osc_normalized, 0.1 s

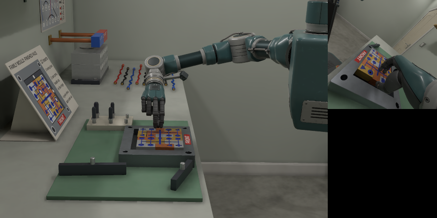R 500 -200 930, -8 31 -95, -24 92 32, 32, tips 15 23 125, 24 70 125, 6 71 126, -10 40 66, -21 39 60. Base. Camera 161 1100 1382, 23 -93 -29, -97 -25 2

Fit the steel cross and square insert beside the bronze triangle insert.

[-0.003, 0.003, -0.018, 0.000, 0.000, 0.000, 0.33, 0.000, 0.000, 0.000, 0.000, 0.000, 0.000, 0.000, 0.000, 0.000, 0.000, 0.000, 0.000, 0.000, 0.000, 0.000, 0.000, 0.000, 0.000]
